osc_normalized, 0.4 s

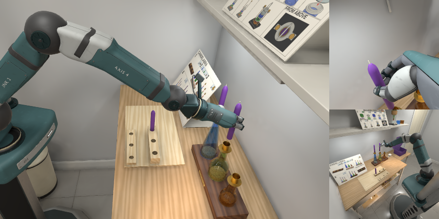R 792 187 330, 53 69 -50, 79 -61 0, 14, tips 15 32 124, 20 60 125, 4 60 125. Base. Camera 634 -458 793, -10 80 -59, 98 17 7

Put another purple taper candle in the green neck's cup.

[-0.011, -0.010, -0.050, 0.000, 0.000, 0.000, 0.99, 0.000, 0.000, 0.000, 0.000, 0.000, 0.000, 0.000, 0.000, 0.000, 0.000, 0.000, 0.000]
